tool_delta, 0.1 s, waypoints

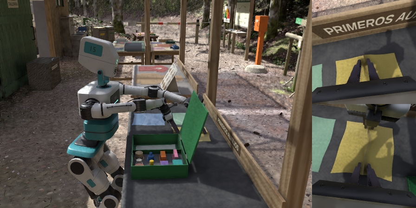R 164 885 1930, 48 88 1, 1 0 -100, 23. L 363 885 1933, 48 88 1, 1 0 -100, 23. Base. Camera 903, 0 33 94, 100 -1 0

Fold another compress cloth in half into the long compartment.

R498500503500499500499 L499500503500499500499 B500500500
